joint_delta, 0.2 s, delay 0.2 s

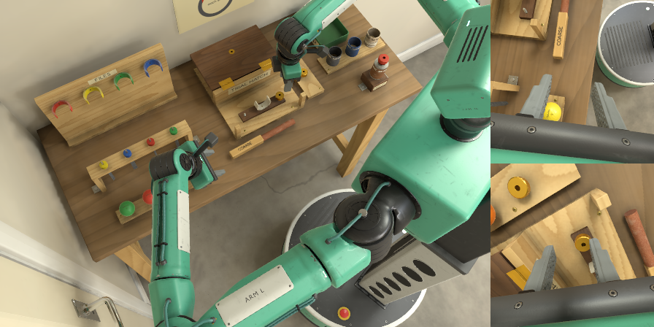R joints 87 32 -102 111 -98 79 29, 502 -89 93, 0 0 -100, -78 63 0, 42. L joints 74 74 -83 119 111 -64 104, 462 267 162, -5 -57 -82, -93 33 -18, 50. Torso joints 665. Base. Camera 101 572 1261, 25 -30 -92, -76 -65 0

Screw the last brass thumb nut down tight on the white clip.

R525554480521516485148500 L501500501500501499501500 T499 B500500500
